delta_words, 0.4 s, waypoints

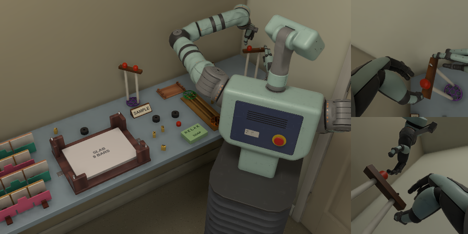R 437 1023 1645, -8 -1 100, -7 -100 -2, 33, tips 12 8 105, 12 71 106, 6 37 62. L 350 961 1655, 3 100 4, -51 5 -86, 38, tips 13 -14 104, 20 -64 105, 6 -65 105. Base. Camera 1221, 0 66 75, 100 0 0

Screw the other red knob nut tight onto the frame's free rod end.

R left 64 up 27 near 46 tipnear 3 ccw 8 tipleft 2 open 1t500500500i500500500m500500499 L left 131 up 10 near 39 tipnear 2 cw 13 tipleft 19 open 1t500500500i500500500m500500500 B500500500
